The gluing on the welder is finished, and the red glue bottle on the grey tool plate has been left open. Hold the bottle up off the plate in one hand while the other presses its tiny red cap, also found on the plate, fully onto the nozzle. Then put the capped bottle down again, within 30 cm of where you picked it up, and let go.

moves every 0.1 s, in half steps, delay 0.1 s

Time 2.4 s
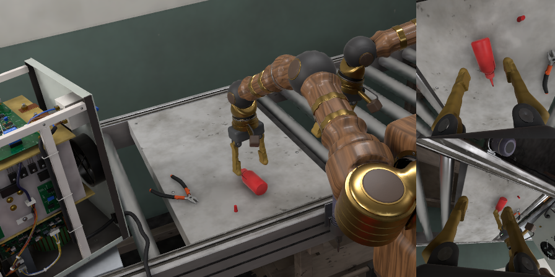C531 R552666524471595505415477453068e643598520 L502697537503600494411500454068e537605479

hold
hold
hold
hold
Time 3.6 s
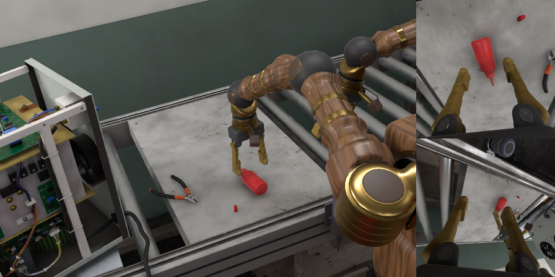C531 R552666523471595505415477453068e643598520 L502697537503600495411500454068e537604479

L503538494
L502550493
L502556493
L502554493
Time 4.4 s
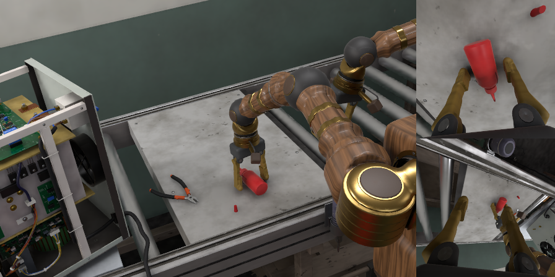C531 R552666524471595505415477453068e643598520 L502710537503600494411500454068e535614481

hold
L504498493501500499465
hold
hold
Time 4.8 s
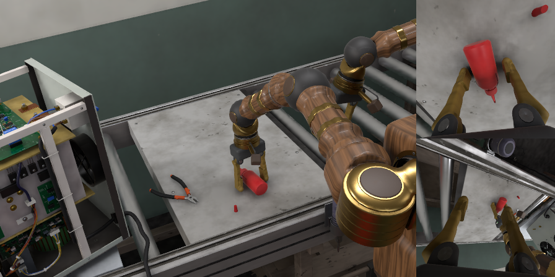C531 R552666524471595505415477453068e643598520 L502711536503600495411500454049e535614481

hold
hold
hold
L502494493
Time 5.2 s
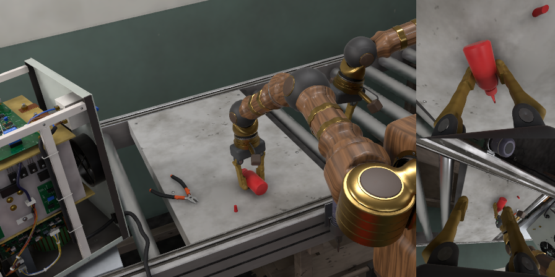C531 R552666524471595505415477453068e643598520 L502711536503600495411500454037e535614481

L503488494
L503478494
L503462494
L503450494
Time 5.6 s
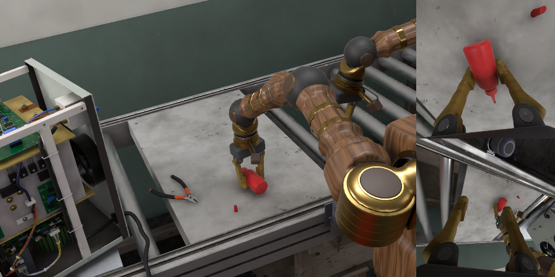C531 R552666524471595505415477453068e643598520 L502709536503600495411500454037e535612481

L503442494
L503442494
L503456494
hold
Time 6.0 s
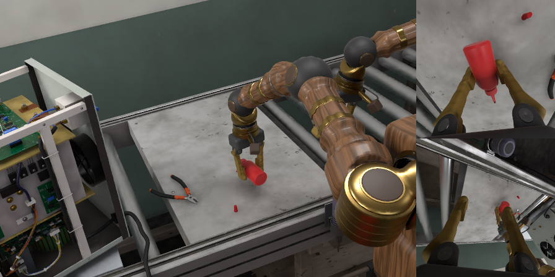C531 R552666524471595505415477453068e643598520 L502700537503600495411500454037e536606480

hold
hold
hold
R496500498500498503500 L504494496504502499500
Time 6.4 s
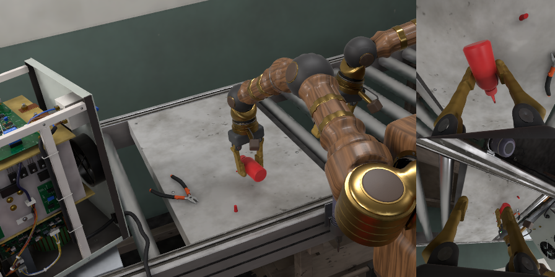C531 R552666524471595505415477453068e643598520 L502699537503600495411500454037e536606479

R487506501501496507500 L506492497510502499500e487526507
R474514505504494516500 L507488502520502495500e489508500
R460524507506492524500 L510484504528504492500e485492495
R446532513508488531500 L511480506538506491500e469474488
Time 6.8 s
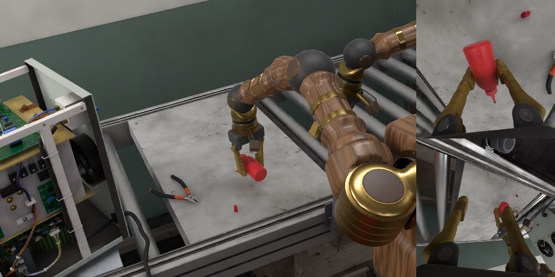C531 R548668525465593506418472450068e643600520 L502698537505600503411506455037e537602479

R436538514510486537500 L511476509546506490500e455464479
R430540517510484540500 L512474510550506489500e438462473
R427542517510484543500 L512472510551506487500e422468467
R427542517510484543500 L514470512553508486500e403478459
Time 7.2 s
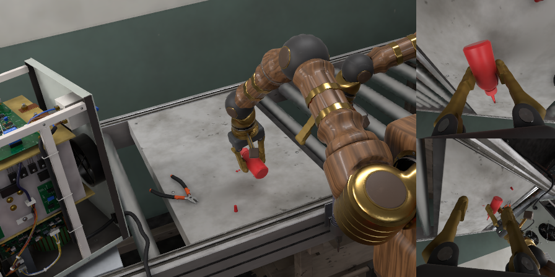C531 R540674527449586506427461444068e642606522 L504696539510597524410519461037e533594475

R429542515512482544500 L514472509553508486500e385492452
R430542514510484543500 L514472509551508487500e370510444
R433538511510484543500 L514472506548506487500
R442534508509486538500 L511474506543506490500
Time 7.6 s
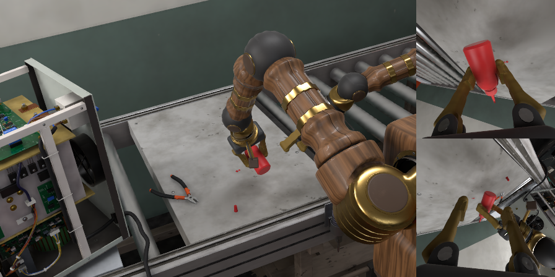C531 R527681531429570504445448435068e640620524 L506691542519584551411537474037e510587462

R453526506508488531500e480594494 L508478503536504491490
R469518502507492521500 L506484500524504494500
R483510500504496513500 L503488497516502496500
hold
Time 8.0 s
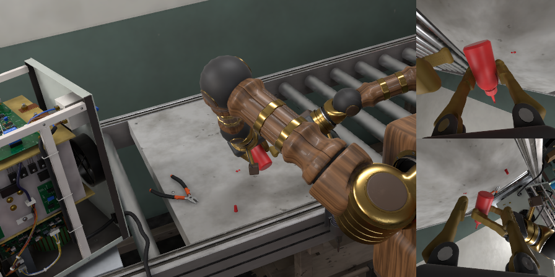C531 R520685533420561502456444430068e638629523 L507689543523575562412543482036e495591453

R500500492501500504500 L503498494504500499500
hold
hold
hold
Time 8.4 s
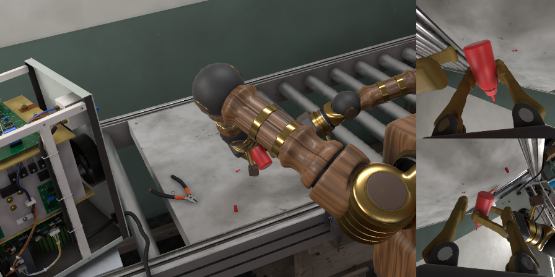C531 R520685533419559502457443430068e638631523 L507688543524573564412544483036e492594450

hold
hold
hold
hold
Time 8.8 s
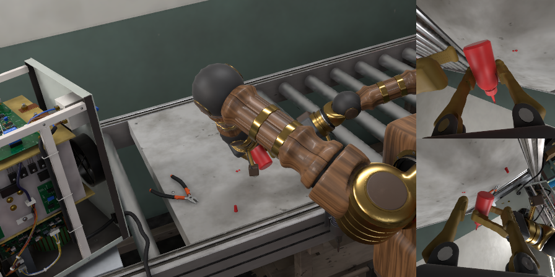C531 R520685533419558502457443430068e638631523 L507688543524573564412544483036e492594450

hold
hold
L502500493
hold
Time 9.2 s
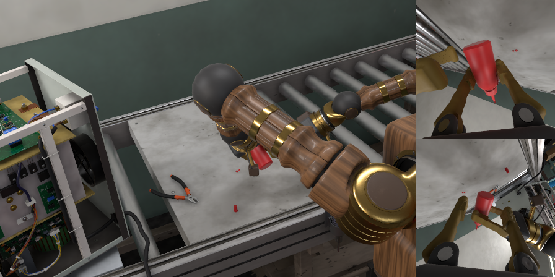C531 R520685533419558502457443430068e638631523 L507688543524573564412544483036e492594450

hold
hold
R499500490
R492504491
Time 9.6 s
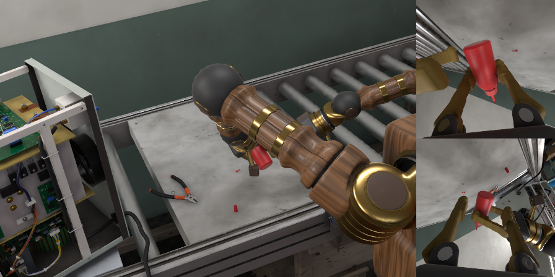C531 R520685533419558502457443430068e638631523 L508688543524573564412544483036e491594450

R480512491
R470520492503502500500
R461526493
R458530493
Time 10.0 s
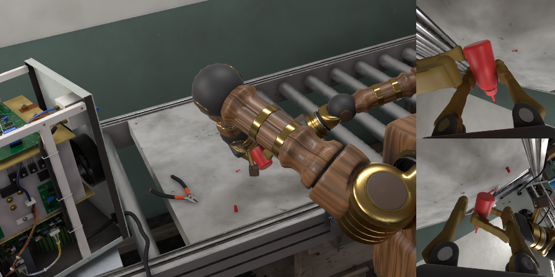C531 R515688533419558502457444429068e633633521 L508688543524573564412544483036e491594450

R461526493
R470520492501502501500
R483510491
hold
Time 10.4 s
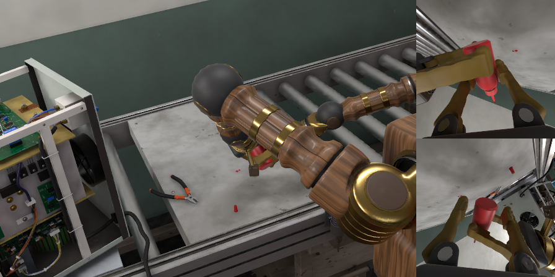C531 R509692534419558502457444429068e627637519 L508688543524573564412544483036e491594450

R500498492503502500500
R503496492503502500460
R504496490503502500460
R504494490501500501460
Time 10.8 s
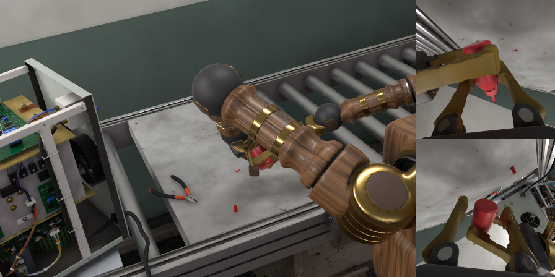C531 R508693534419558503457444429056e626638518 L508688543524573564412544483036e491594450

R506494489501500501468
R506494489
hold
hold
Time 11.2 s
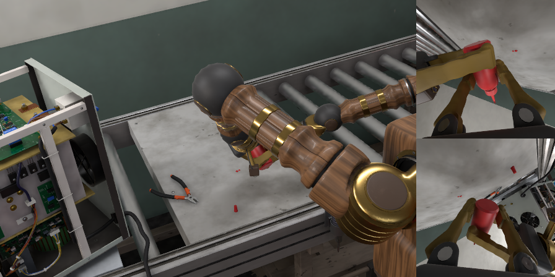C531 R508693534418558503457444429038e626638518 L508688543524573564412544483036e492594450

hold
L500502494500500500532
hold
hold
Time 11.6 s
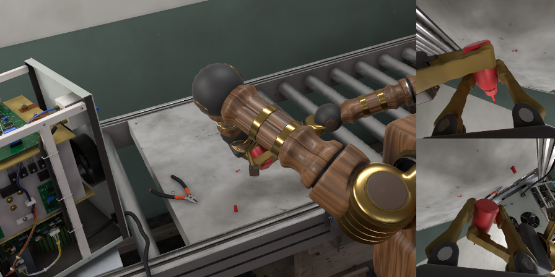C531 R508693534418558503457444429038e626638518 L507688543524573564412544483048e492594450

hold
hold
hold
L500498494
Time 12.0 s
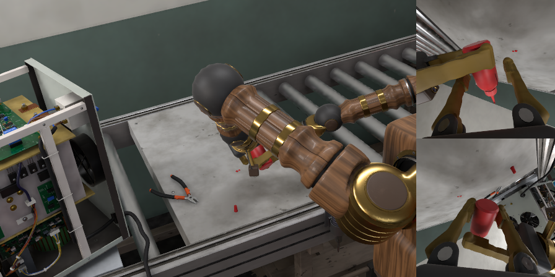C531 R508693534418558503458444429038e626638518 L507688543524573564412544483068e492594450

L499492490
L496484482
L491468467
L484452451
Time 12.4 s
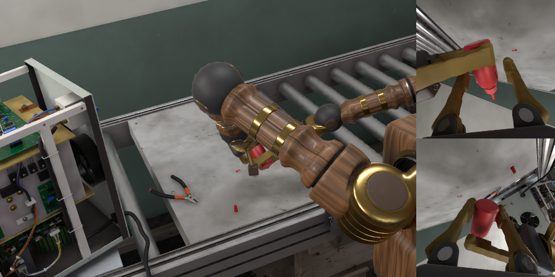C531 R508693534418558503458444429038e626638518 L507687542524573564412544483068e492593450

R507494490503500500500 L478442439
R512494489507498499500 L474440429496500501500
R523494489513492499500 L471460426490500507500
R534494490520486498500 L469486427483502514500
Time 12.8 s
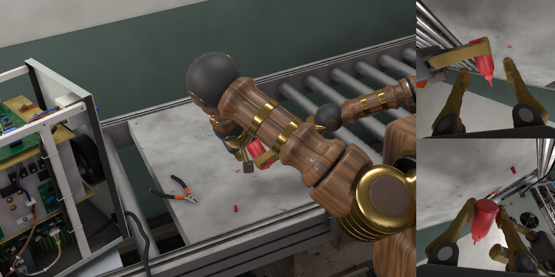C531 R509693534418558503458446427038e627637518 L503678532524574563412543483068e492582440

R548494490527480496500 L469518433474502519500
R558494492535474497500 L466546435468504525462
R564492489538472497500 L465564440465504527500
R568492490541468497500 L465572440462504530500
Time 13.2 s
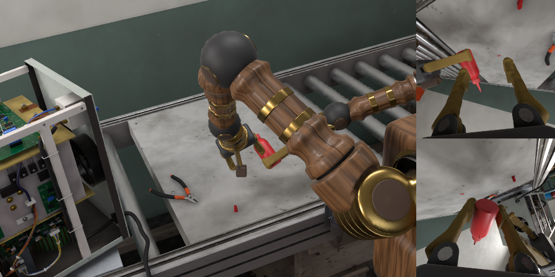C531 R516692534419559503468459415038e634635521 L498683522516584551407530479057e500576444

R570494489543468495500 L463576441462504530500
R568496488543468495500 L465574443462504530500
R563494487538472497500e546506511 L467568445465504527500e589550603
R556496486533476497500 L472558453470502523500
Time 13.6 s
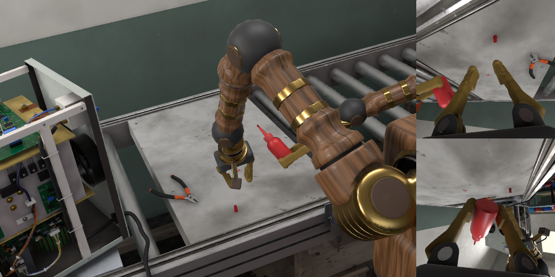C531 R525692534420559502481477405038e640633524 L493693515505593536403513477030e509577453

R543498487526482498500 L478542463478502518500
R530498488517486498500 L487528474486500514500
R517498486 L492514483
L497506489496500504500
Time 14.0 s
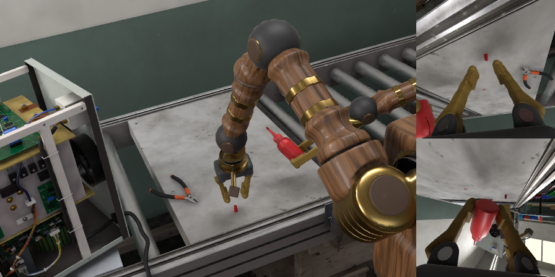C531 R531692534420560502491490401038e647632525 L490700510496597524403502478030e518581462

L499502493
hold
hold
hold
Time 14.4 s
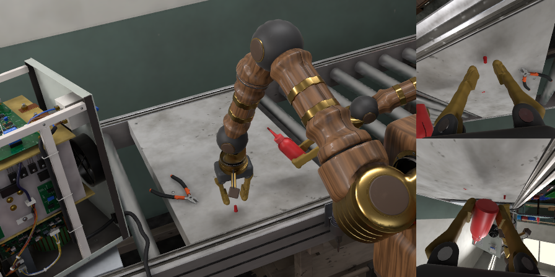C531 R532692534420561501492491401038e648631525 L490701509495597523402500478030e519581463

L500502497
L500508497
L500518497
L500528497
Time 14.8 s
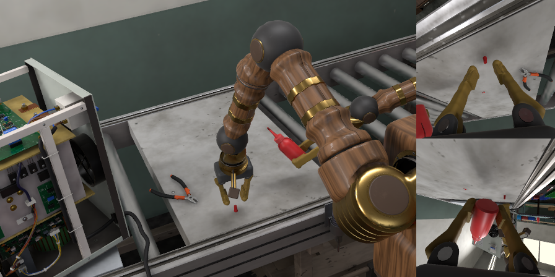C531 R532692534420561501492491401038e648631525 L490701510495597523402500478030e519582463

L499538499
L500540500
L500538500
L500530500
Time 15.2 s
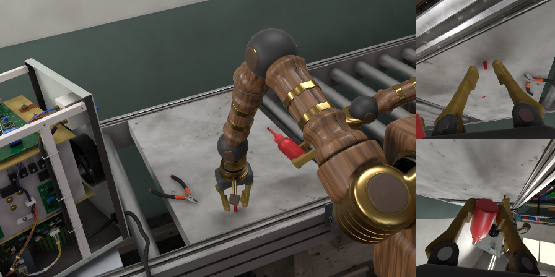C531 R531692534420561501492491401038e648631525 L490707510495597523402500478030e517586465

hold
hold
hold
hold
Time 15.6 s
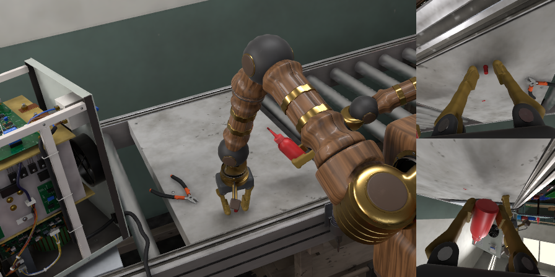C531 R531692534420561501492491401038e648631525 L490710511495597523402500478030e515589466

L499500496501500501470
hold
hold
hold
